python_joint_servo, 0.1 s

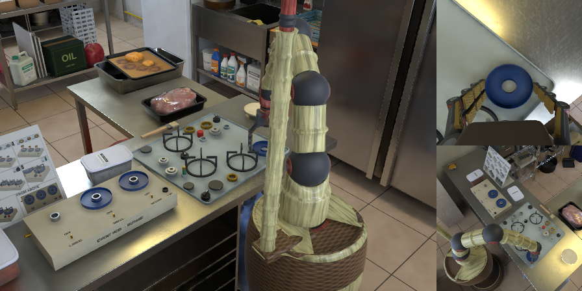R joints 26 19 35 92 0 34 11, 523 -244 897, 0 0 -100, -60 -80 0, 109. Torso joints 254. Camera -733 832 1960, 70 -46 -54, -55 -84 1
arm.servo_j([0.460, 0.331, 0.610, 1.602, 0.002, 0.593, 0.188])
arm.gripper.move(0.109)
torso.move(0.254)

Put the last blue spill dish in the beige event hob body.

arm.servo_j([0.461, 0.334, 0.610, 1.600, 0.008, 0.592, 0.181])
arm.gripper.move(0.100)
